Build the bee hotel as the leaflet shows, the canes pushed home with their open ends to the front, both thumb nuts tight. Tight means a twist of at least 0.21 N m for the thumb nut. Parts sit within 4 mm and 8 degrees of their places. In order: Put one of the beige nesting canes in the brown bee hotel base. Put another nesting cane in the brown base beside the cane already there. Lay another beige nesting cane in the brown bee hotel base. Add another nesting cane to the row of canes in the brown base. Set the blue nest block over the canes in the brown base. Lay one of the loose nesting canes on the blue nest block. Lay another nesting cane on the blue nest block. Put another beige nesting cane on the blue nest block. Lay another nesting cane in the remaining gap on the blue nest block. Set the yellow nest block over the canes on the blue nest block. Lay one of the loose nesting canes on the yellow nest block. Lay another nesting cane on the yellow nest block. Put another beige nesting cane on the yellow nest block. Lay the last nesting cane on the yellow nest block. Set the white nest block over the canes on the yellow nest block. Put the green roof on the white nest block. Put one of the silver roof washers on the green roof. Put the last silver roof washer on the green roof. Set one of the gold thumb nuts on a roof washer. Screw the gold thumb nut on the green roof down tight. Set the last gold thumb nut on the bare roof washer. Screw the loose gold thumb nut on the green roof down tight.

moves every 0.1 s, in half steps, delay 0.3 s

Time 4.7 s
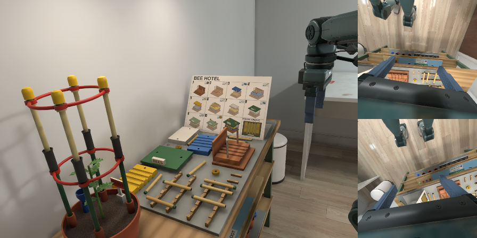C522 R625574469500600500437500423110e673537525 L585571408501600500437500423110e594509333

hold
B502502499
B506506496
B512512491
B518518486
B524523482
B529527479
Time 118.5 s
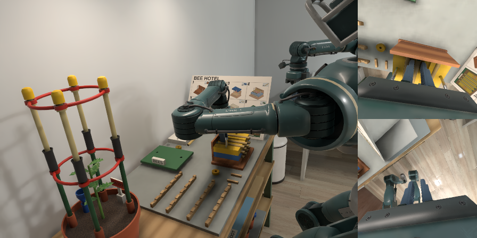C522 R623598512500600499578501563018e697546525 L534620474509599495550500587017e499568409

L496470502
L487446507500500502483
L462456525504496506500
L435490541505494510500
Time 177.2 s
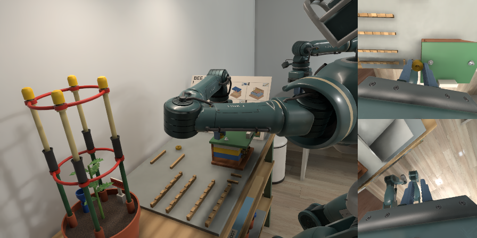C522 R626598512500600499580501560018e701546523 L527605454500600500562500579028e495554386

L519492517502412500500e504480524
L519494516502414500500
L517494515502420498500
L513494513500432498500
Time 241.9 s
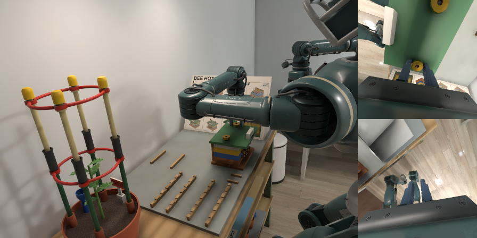C522 R626597512500600499580501560018e701546523 L550611488501600499410501545035e504561428

L500500500500392500500
L500500500500380500500
L500500500500380500500e500488498
L500500500500380500500
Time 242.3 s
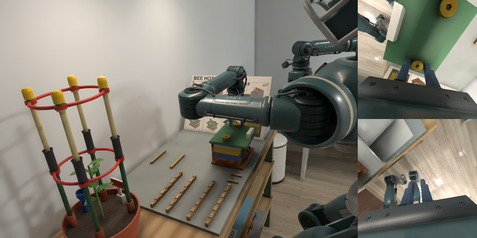C522 R626598512500600499580501560018e701546523 L550611488501600499403501523035e504561428

L500500500500380500500
L500500500500382500500
L500500500500380500500
L500500500500380500500
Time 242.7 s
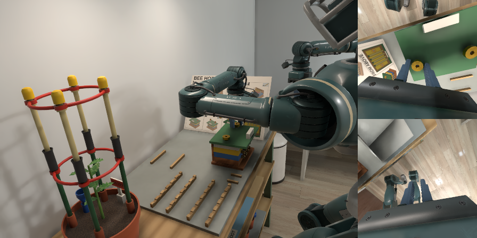C522 R626598512500600499580501560018e701547523 L550611488501600499420500440035e504560428

L500500500500380500500
L500500500500380500500
L500500500500380500500e502488502
L500500500500380500500
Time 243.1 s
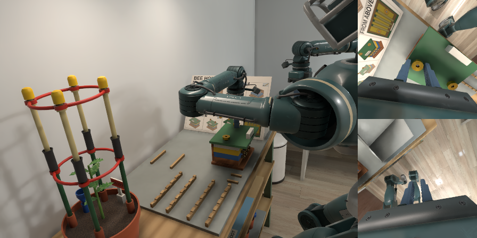C522 R626598512500600499580501560018e701547523 L550611488501600499495499400035e504559428

L500500500500380500500
L500502498500380500500
L500500500500382502500
L500500500500380502500
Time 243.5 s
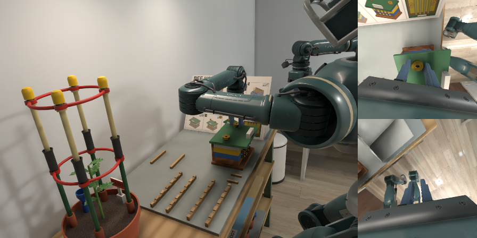C522 R626597512500600500580501560018e701546523 L550611488501600499573498432035e504557428

L500500500500406500500e502488500
L500500500500452500500
hold
hold
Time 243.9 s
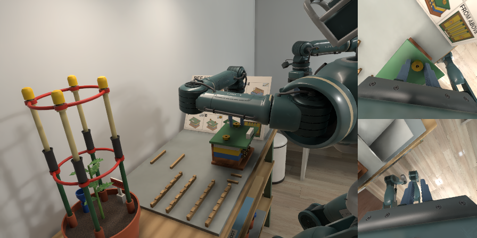C522 R626598512500600499580501560018e701546523 L550611488501600499599500512035e504557428

hold
hold
hold
hold
L500502500
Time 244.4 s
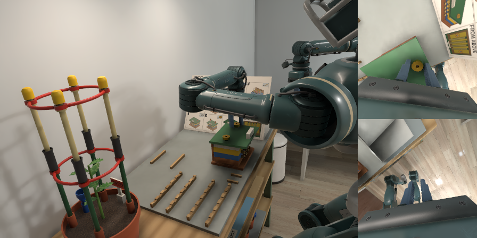C522 R626598512500600499580501560018e701546523 L550611488501600499595500532035e505555428

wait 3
L500500500500500500465
hold
L500500498
hold
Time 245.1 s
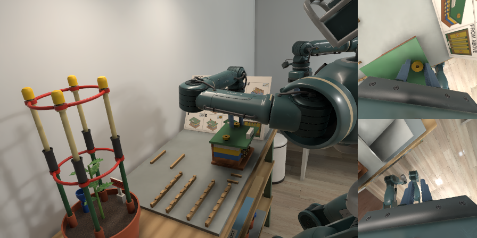C522 R626598512500600499580501560018e701546523 L550611488501600499595500532035e505555428

hold
hold
L500500498500522500500
L500502498500564498500
L500502498500594498500
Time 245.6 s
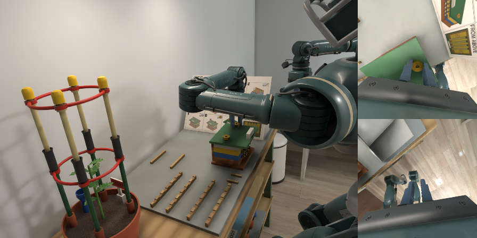C522 R626598512500600499580501560018e701546523 L550611488501600499595500532026e505555428

L500502498500604498500
L500502498500606498500
L500502498500606498500
L500502498498604498500
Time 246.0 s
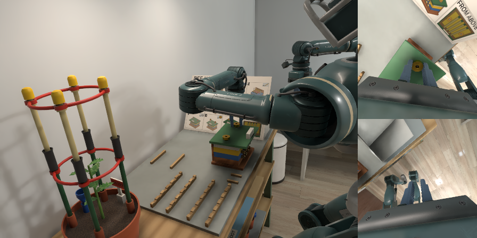C522 R626598512500600499580501560018e701546523 L550611488501600499599499485026e504556428

L500502498498606498500
L500502498498606498500
L500502498498604498500
L500502500498604498500e500498500
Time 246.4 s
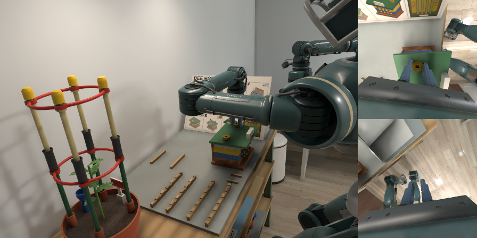C522 R626598512500600499580501560018e701546523 L550611487500600499561499421026e504558428

L500504500498606500500
L500504500498584500500
L500504500498542500500
hold
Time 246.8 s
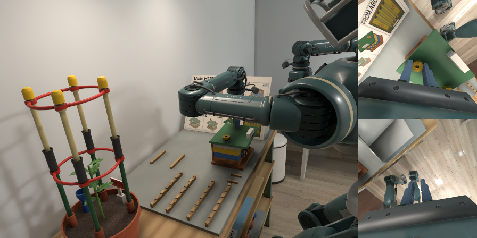C522 R626597512500600499580501560018e701546523 L550611487501600499490499401026e504559428

hold
L500502500498522500500
L500502500498544500500
L500502500498552500500
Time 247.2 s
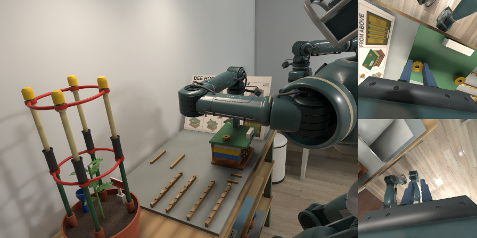C522 R626598512500600499580501560018e701546523 L550611487501600499462500407026e504559428

L500502500498548500500
L500502500498532500500
hold
hold
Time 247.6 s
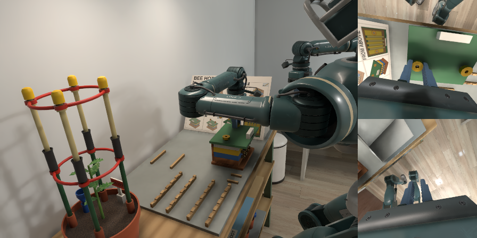C522 R626598512500600499580501560018e701546523 L550611487501600499437500422026e504560428

hold
L500502500500520500500
L500502500500540500500
L500502500500550500500
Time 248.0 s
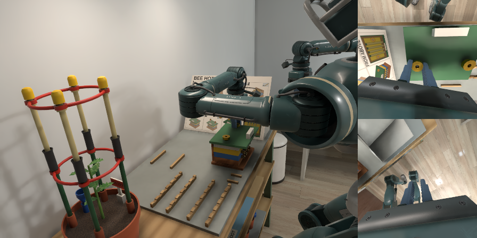C522 R626598512500600499580501560018e701546523 L550611487501600499430500429026e504560428

L500502500500546500500
L500502500500530500500
hold
hold
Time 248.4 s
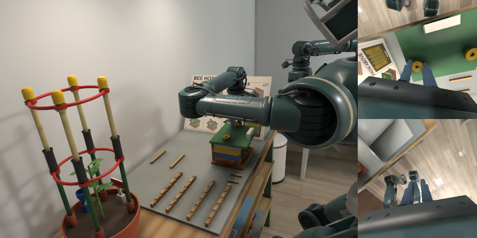C522 R626598512500600499580501560018e701546523 L550611487501600499411500454026e504560428

L500502500500520500500
L500502500500538500500
L500502500500546500500
L500502500500544500500
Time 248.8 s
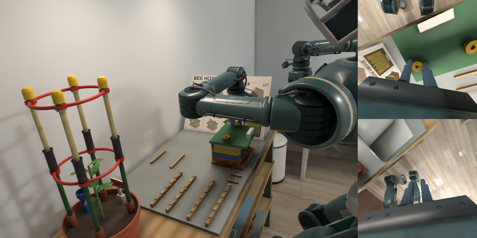C522 R626598512500600499580501560018e701546523 L550611487501600499409500460026e504560428

L500502500500530500500
hold
hold
L500502500500520500500
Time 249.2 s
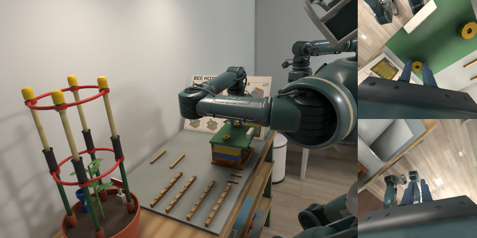C522 R626598512500600499580501560018e701546523 L550611487501600499401501489026e504561428

L500502500500536500500
L500502500500530500500
hold
hold
